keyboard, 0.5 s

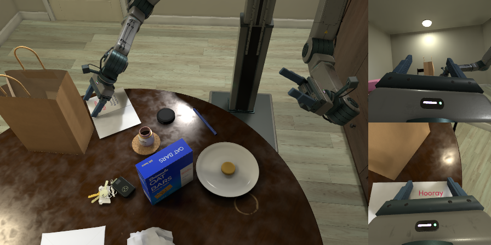R -388 804 742, -59 74 -33, -49 0 87, 90. L 270 545 575, -86 -50 9, 1 16 99, 90. Camera 820, -2 78 63, 100 3 0

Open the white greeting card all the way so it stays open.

R> a1 s5 q2
